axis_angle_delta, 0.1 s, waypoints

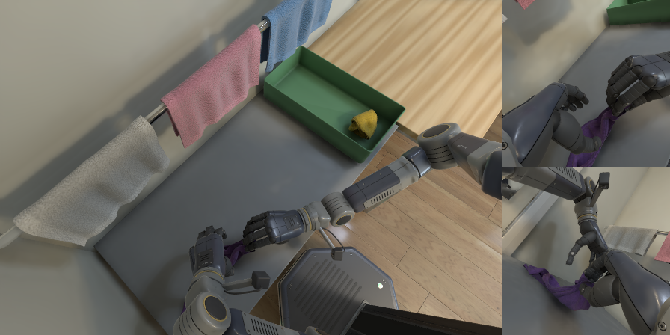R 389 116 71, 41 74 -54, 28 46 84, 0, tips 16 44 122, 21 59 125, 5 57 124, -13 54 122, -28 56 109. L 421 172 98, -7 -15 -99, -88 48 -1, 65, tips 15 -7 124, 21 -87 125, 3 -87 125, -13 -87 122, -27 -89 109. Camera 315 171 775, 28 -28 -92, -74 -67 -3

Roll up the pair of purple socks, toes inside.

right position: -0.1 -0.3 -0.1; rotation: -0.94 0.35 0.00 1.1; thumb: 0.0 0.8 -0.4; index: 0.0 -0.9 -0.3; middle: 0.0 -0.3 -0.1; ring: 0.0 0.0 0.0; little: 0.0 0.1 0.0
left position: 0.2 0.2 0.4; rotation: 0.71 -0.19 -0.67 1.5; gripper: 7.0; thumb: 0.0 0.3 0.0; index: 0.0 -0.3 0.0; middle: 0.0 -0.3 0.0; ring: 0.0 -0.3 0.0; little: 0.0 -0.2 -0.1
